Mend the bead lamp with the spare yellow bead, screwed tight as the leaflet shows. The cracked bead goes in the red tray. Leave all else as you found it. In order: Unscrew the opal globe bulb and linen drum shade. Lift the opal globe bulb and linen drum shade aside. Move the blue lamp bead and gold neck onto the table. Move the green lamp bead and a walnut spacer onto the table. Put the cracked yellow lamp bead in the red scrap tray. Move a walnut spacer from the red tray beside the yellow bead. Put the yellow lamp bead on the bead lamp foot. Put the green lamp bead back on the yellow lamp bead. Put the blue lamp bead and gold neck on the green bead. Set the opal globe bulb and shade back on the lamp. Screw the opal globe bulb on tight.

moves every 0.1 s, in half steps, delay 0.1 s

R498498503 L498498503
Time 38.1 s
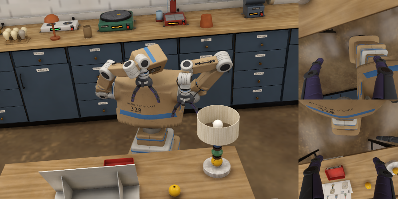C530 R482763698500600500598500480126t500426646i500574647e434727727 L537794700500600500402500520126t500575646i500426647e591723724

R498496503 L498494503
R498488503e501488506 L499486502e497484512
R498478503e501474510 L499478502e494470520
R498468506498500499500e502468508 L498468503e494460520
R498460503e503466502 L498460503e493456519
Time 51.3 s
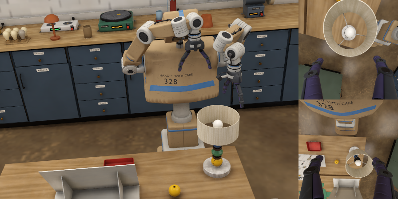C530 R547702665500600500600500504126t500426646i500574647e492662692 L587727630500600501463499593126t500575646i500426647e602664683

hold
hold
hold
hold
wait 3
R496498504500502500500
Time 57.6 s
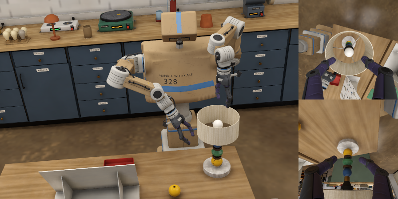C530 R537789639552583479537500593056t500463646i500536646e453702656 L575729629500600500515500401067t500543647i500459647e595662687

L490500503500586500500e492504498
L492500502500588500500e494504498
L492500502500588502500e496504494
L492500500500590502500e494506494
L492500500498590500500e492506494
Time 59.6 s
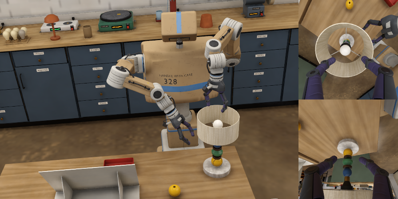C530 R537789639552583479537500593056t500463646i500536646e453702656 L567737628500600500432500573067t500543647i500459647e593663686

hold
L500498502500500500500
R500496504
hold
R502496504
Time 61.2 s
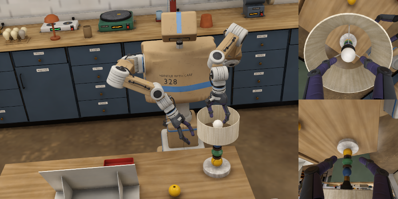C530 R537788640552583479537500593056t500463646i500536646e453702656 L570753626500600500432500573059t500538647i500463647e598669679

L500526502t500495500i500505500
L500518504t500494500i500505500
L500508504t500494500i500506500
Lt500494500i500506500
Lt500500499i500506499
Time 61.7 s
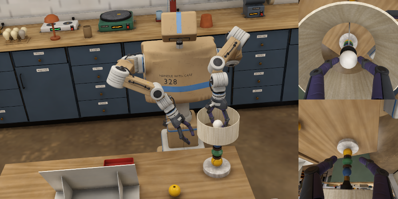C530 R537788640552583479537500593056t500463646i500536646e453702656 L570759626500600500432500573045t500531647i500469647e599671677

Lt500494498i500508498
Lt500487496i500517495
Lt500481494i500525491
L502496502
L504496500t500482495
Li500524492
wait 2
L502496500500484500500
L502496500500464500500e505518484
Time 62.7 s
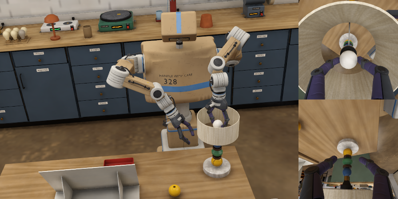C530 R537788640552583479537500593056t500463646i500536646e453702656 L570759626500600500432500573041t500529646i500472646e599671677

L502496500498434500500
L502496500498406500500
L502496500500392500500
L502496500500392500500
L502496500500390498500
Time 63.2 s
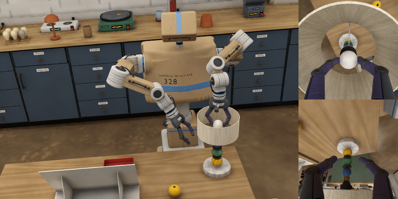C530 R537788640552583479537500593056t500463646i500536646e453702656 L570759626499600500400499505041t500529646i500472646e603677672

L502496502500392500500
L500498502500392500500
L502498502500390500500e495512490
L502496502500390500500e492502496
L502496500500392500500e492500500
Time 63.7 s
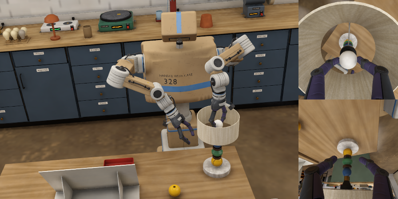C530 R537788640552583479537500593056t500463646i500536646e453702656 L570759626500600500444500417041t500529646i500472646e604680670

L502496500500392500500e492500500
L502496502500390500500e494502498
L502496502500390500500e494502496
L502496502500390500500e494502496
L502496502500392500500e494504496
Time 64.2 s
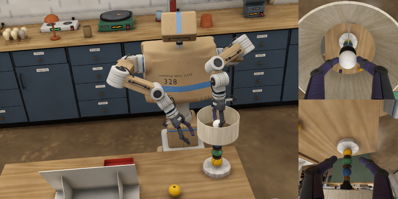C530 R537788640552583479537500593056t500463646i500536646e453702656 L570759626500600500531500405041t500528646i500471646e604679670

L502496502500392500500e494504498
L502496502500390500500e494500500
L500496500500392500500e494500500
L500496500500394500500e494502498
L500496500500392500500e496504498
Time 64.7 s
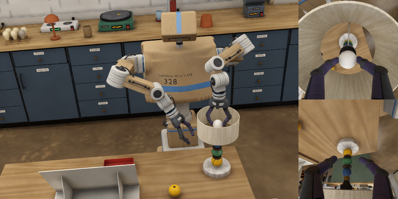C530 R537788640552583479537500593056t500463646i500536646e453702656 L570759626500600500599500486041t500528646i500471646e604679670

L500498500500390500500e496504498
L500498500498390500500e496504498
L500496500498390500500e498504498
L502496500500392500500t500488496i500520494e496502498
L502498500500392500500t500496499i500507499e498504498
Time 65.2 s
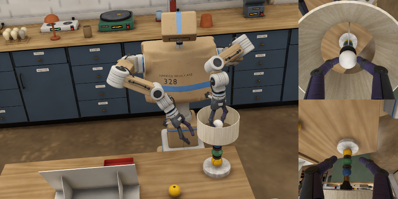C530 R537788640552583479537500593056t500463646i500536646e453702656 L570759626500600500571500570041t500528646i500471646e604680670

L500498502498400500500t500501500i500499500e498502498
L502496502498438500500t500502500i500496500
Lt500503500i500494500
L502498502500496502500t500505500i500493500
Li500496500
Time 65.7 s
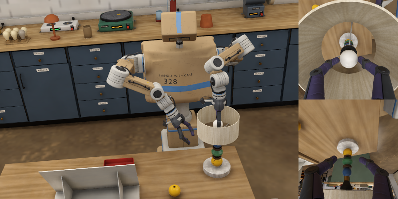C530 R537788640552583479537500593056t500463646i500536646e453702656 L570759626500600500510500599048t500532646i500468646e604680670

L498498504500508500500
L498498504500546500500
L500496504500588500500t500499500
L500496504498606500500t500499500e487482513
L500498502498608500500
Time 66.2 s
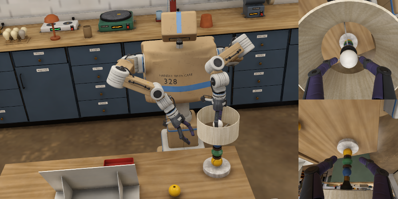C530 R537788640552583479537500593056t500463646i500536646e453702656 L570759626500600500552500585055t500536646i500465646e603677672

L502498504500610500500
L500498504500610500500e492496502
L500498502500608500500e494502498
L500498502500612500500e496504496
L500496504498608500500e496504496
